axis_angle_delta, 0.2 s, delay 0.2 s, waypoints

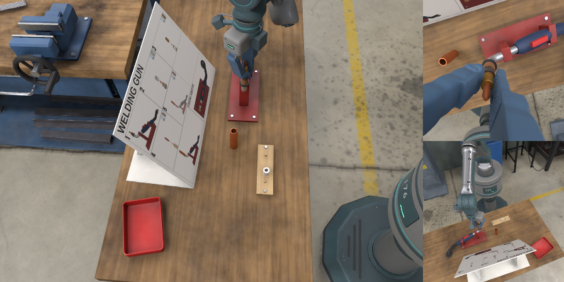R 640 -176 208, -1 0 -100, -49 -87 0, 14. Base. Camera 568 439 928, 14 -47 -87, -98 -19 -6

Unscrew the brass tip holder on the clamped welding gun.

position: -0.1 0.0 0.0; rotation: 0.10 -0.28 -0.96 0.5; gripper: 2.5
base: 0.0 0.1 0.0
